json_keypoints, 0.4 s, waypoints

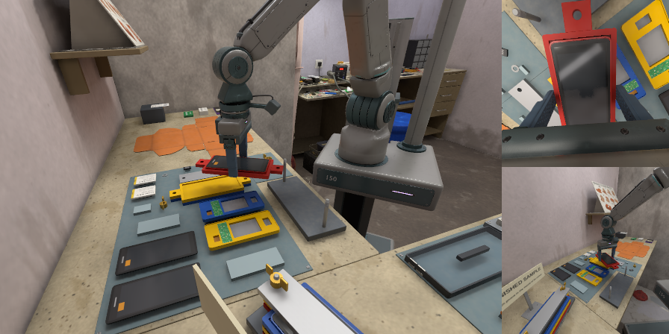R 428 -253 98, 0 -1 -100, 96 26 0, 84. Base. Camera 879 37 371, -77 -43 -47, -47 88 -4
{"arm": {"points": [427.5, -251.8, 218.3, 377.5, -266.3, 98.3, 477.6, -239.0, 98.2]}, "base": [0.0, 0.0, 0.000]}

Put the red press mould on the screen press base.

{"arm": {"points": [407.3, -141.4, 236.2, 368.9, -121.8, 116.5, 444.5, -159.8, 115.9]}}
